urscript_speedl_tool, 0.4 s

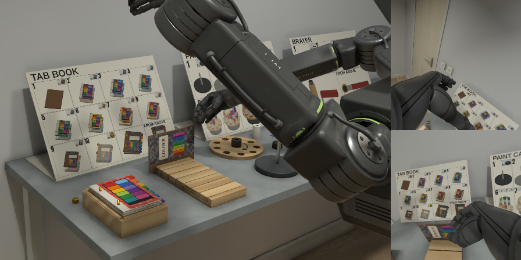R 33 485 1412, -64 67 -38, -44 8 90, 11, tips 13 28 104, 18 51 105, 4 51 105, -10 51 102, -23 53 91. L -81 153 1220, -15 53 83, 98 0 18, 81, tips 13 10 103, 18 -89 104, 3 -90 105, -11 -90 102, -24 -88 86. Base. Camera 643, 2 35 94, 100 -4 0

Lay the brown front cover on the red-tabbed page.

speedl(in_tool([-0.047, 0.087, -0.031, 0.02, -0.19, -0.56]), a=5) # right
rq_move(220) # right
set_thumb([0.000, 0.000, 0.000]) # right
set_index([0.000, 0.000, 0.000]) # right
set_middle([0.000, 0.000, 0.000]) # right
set_ring([0.000, 0.000, 0.000]) # right
set_little([0.000, 0.000, 0.000]) # right
speedl(in_tool([0.000, 0.000, 0.000, 0.00, 0.00, 0.00]), a=5) # left
rq_move(0) # left
set_thumb([0.000, 0.000, 0.000]) # left
set_index([0.000, 0.000, 0.000]) # left
set_middle([0.000, 0.000, 0.000]) # left
set_ring([0.000, 0.000, 0.000]) # left
set_little([0.000, 0.000, 0.000]) # left
set_base([0.000, 0.000, 0.000])
